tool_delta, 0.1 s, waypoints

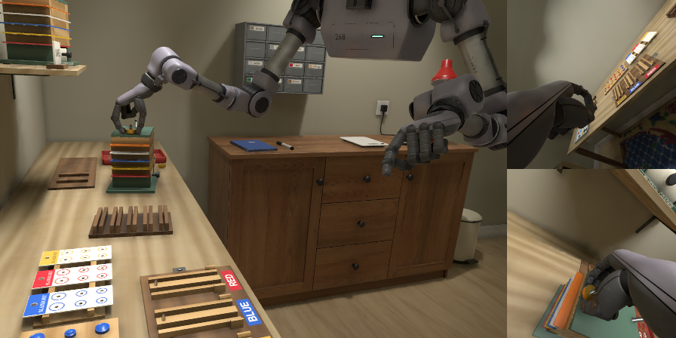R -351 207 1164, 0 100 1, -100 0 -7, 29, tips 15 25 124, 22 68 125, 5 69 125, -11 40 63, -27 38 57. L 284 176 646, -10 85 -51, 83 36 44, 0, tips 32 -78 94, 26 -110 121, 5 -40 64, -11 -38 59, -27 -36 54. Base. Camera 396, 1 26 97, 100 -5 0

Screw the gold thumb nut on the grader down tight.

R499498500500500421500t499500500i500500500m500500500r500500499l500500501 L501500500500500500500t500500500i500501500m500500501r500500500l500500500 B500500500
